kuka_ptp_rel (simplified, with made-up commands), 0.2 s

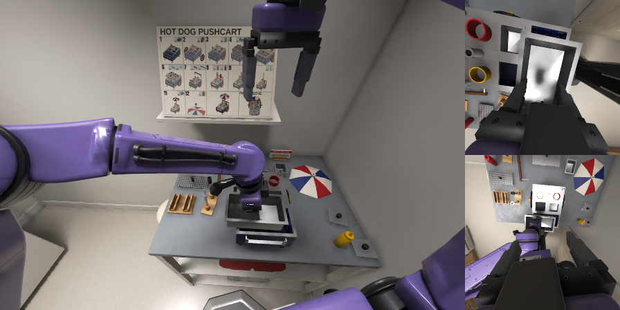R joints 170 16 38 74 108 136 159, 418 -161 539, 0 0 -100, 0 -100 0, 94. L joints 136 -3 64 99 -20 -62 -13, 348 -133 213, -5 -19 -98, -96 27 0, 61. Torso joints 754. Base. Head -12 43. Camera 131 -17 655, 71 -15 -68, -21 -98 0

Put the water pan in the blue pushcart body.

R: PTP_REL {A1 -0.04, A2 -0.13, A3 0.06, A4 -0.07, A5 0.03, A6 0.03, A7 0.05}
L: PTP_REL {A1 -0.90, A2 -3.99, A3 0.49, A4 -3.60, A5 0.78, A6 0.03, A7 1.08}
L: GRIP(69.7)
